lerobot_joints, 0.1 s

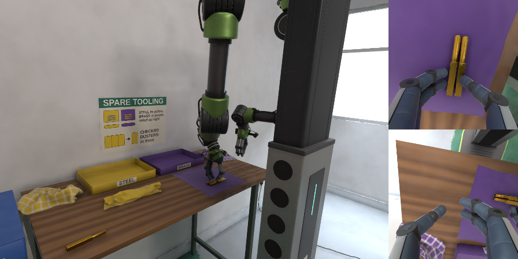R joints -10 -27 116 -40 -86 -93, 304 -251 963, 0 0 -100, -26 97 0, 25, tips 0 -21 145, 12 20 146, -12 20 147. L joints -41 4 72 27 -107 42, 305 -36 871, 0 0 -100, -100 -1 0, 21, tips 0 20 145, 12 -18 146, -12 -19 147. Torso joints 839. Base. Camera -430 777 1344, 73 -66 -21, -66 -75 4
{"right_j1.pos": -10.4, "right_j2.pos": -26.6, "right_j3.pos": 115.9, "right_j4.pos": -39.8, "right_j5.pos": -86.2, "right_j6.pos": -93.0, "right_grip.pos": 20, "right_thumb_x.pos": 0.0, "right_thumb_y.pos": -21.5, "right_thumb_z.pos": 145.4, "right_index_x.pos": 11.5, "right_index_y.pos": 20.2, "right_index_z.pos": 146.4, "right_middle_x.pos": -11.5, "right_middle_y.pos": 20.4, "right_middle_z.pos": 146.7, "left_j1.pos": -40.9, "left_j2.pos": 4.3, "left_j3.pos": 72.3, "left_j4.pos": 26.6, "left_j5.pos": -106.9, "left_j6.pos": 42.1, "left_grip.pos": 17, "left_thumb_x.pos": 0.0, "left_thumb_y.pos": 19.8, "left_thumb_z.pos": 145.3, "left_index_x.pos": 11.5, "left_index_y.pos": -18.5, "left_index_z.pos": 146.3, "left_middle_x.pos": -11.5, "left_middle_y.pos": -18.9, "left_middle_z.pos": 146.7, "t1.pos": 839.0, "forward.pos": 0.0, "left.pos": 0.0, "turn_left.pos": 0.0}

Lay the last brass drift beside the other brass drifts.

{"right_j1.pos": -10.4, "right_j2.pos": -26.6, "right_j3.pos": 115.9, "right_j4.pos": -39.8, "right_j5.pos": -86.2, "right_j6.pos": -93.0, "right_grip.pos": 19, "right_thumb_x.pos": 0.0, "right_thumb_y.pos": -21.2, "right_thumb_z.pos": 145.4, "right_index_x.pos": 11.5, "right_index_y.pos": 20.0, "right_index_z.pos": 146.5, "right_middle_x.pos": -11.5, "right_middle_y.pos": 20.3, "right_middle_z.pos": 146.8, "left_j1.pos": -40.5, "left_j2.pos": 3.7, "left_j3.pos": 73.9, "left_j4.pos": 26.5, "left_j5.pos": -107.9, "left_j6.pos": 42.2, "left_grip.pos": 18, "left_thumb_x.pos": 0.0, "left_thumb_y.pos": 21.5, "left_thumb_z.pos": 145.3, "left_index_x.pos": 11.5, "left_index_y.pos": -20.1, "left_index_z.pos": 146.3, "left_middle_x.pos": -11.5, "left_middle_y.pos": -20.3, "left_middle_z.pos": 146.8, "t1.pos": 839.0, "forward.pos": 0.0, "left.pos": -0.1, "turn_left.pos": 0.0}
